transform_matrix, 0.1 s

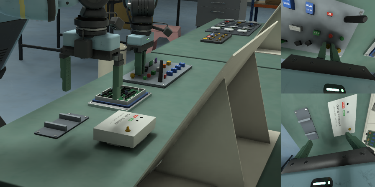R 610 -268 114, 1 0 -100, 100 5 1, 109. L 491 236 27, 1 0 -100, 5 -100 0, 14. Base. Camera 1104 -1095 412, -39 87 -30, 90 43 5
right matrix: -0.050 0.999 0.010 0.610 0.999 0.050 0.001 -0.268 0.000 0.010 -1.000 0.114; gripper: 0.109
left matrix: 0.999 0.054 0.011 0.491 0.054 -0.999 -0.002 0.236 0.011 0.002 -1.000 0.027; gripper: 0.014
base: 0.000 0.000 0.000

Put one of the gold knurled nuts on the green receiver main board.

left matrix: 0.998 0.054 0.012 0.491 0.054 -0.999 -0.002 0.236 0.011 0.002 -1.000 0.027; gripper: 0.000
